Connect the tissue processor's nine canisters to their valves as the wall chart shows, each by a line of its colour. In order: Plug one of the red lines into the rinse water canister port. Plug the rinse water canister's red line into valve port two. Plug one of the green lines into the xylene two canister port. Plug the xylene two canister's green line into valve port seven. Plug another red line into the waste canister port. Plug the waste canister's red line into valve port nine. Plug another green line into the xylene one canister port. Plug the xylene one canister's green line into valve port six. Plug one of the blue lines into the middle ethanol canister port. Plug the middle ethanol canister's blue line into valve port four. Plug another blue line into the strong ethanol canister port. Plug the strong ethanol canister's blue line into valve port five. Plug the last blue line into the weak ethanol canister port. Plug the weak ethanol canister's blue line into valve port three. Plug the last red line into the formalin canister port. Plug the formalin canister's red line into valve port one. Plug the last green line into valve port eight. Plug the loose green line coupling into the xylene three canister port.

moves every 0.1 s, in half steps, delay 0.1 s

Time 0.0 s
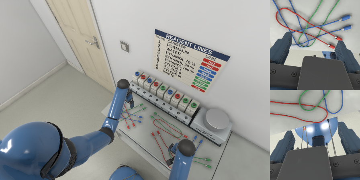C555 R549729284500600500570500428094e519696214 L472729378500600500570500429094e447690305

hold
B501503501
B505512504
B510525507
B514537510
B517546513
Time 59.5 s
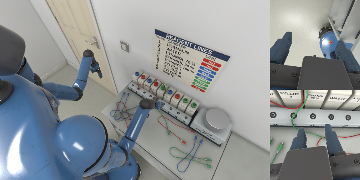C555 R535730370543583535586473458045e468699283 L402729454500600500578500437094e385690378

R535544419429478521504
R534544417430476523500
R536546417431476527503
R536546419434476530500
R535544421437476531500
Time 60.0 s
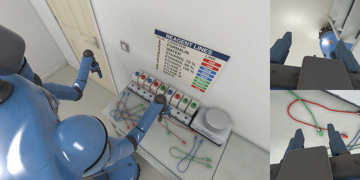C555 R543741350522597488597477492052e479695294 L402729453500600500578500437094e385690378

R526546425449480529500
R516546433461486523500
R506540447476492515500
R502530465488494509500
R500516483
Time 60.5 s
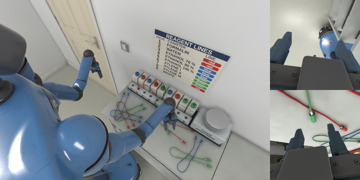C555 R548754332506589454599500512052e490689302 L402729453500600500578500437094e385690378

hold
R500500500499500498500
hold
hold
R498506490513502502463
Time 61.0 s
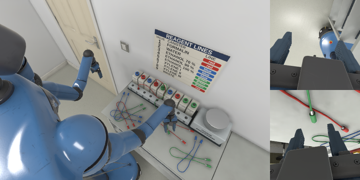C555 R548755331506588454599500513052e490689301 L402729454500600500578500437094e385690378

R499514479527502503500
R498520471534500505500
R500520470536500504500
R500520477531500504500
R498520484522500503500
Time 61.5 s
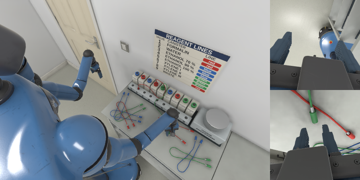C555 R548760325502598480599500512017e484695288 L402729453500600500578500437094e385690378

R499520492513500502500
R499520498
R499522498
R500518500500500500493
R504510501
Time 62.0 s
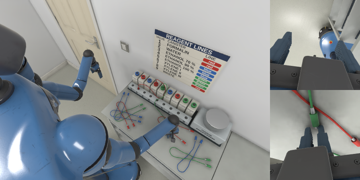C555 R548765324501599486599500512015e482696286 L402729454500600500578500437094e385690378

R506502500500500500486
R506500500
hold
hold
hold
